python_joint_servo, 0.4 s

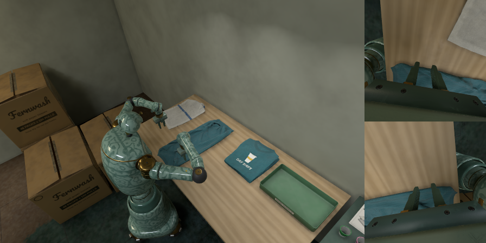R joints 97 52 -80 132 133 -119 31, 381 -195 160, 0 0 -100, -100 2 0, 30. L joints 100 56 -85 126 132 -116 19, 407 224 157, -1 0 -100, 100 -1 -1, 30. Torso joints 266. Base. Camera -54 -1111 1428, 33 67 -67, 82 -55 -14
right.servo_j([1.688, 0.913, -1.400, 2.298, 2.326, -2.077, 0.534])
right.gripper.move(0.030)
left.servo_j([1.743, 0.976, -1.476, 2.203, 2.297, -2.025, 0.324])
left.gripper.move(0.030)
torso.move(0.266)
base.move(0.000, 0.000, 0.000)

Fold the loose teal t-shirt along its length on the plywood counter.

right.servo_j([1.684, 0.913, -1.399, 2.290, 2.324, -2.077, 0.527])
left.servo_j([1.741, 0.970, -1.476, 2.195, 2.295, -2.025, 0.320])
base.move(-0.081, 0.001, 0.002)
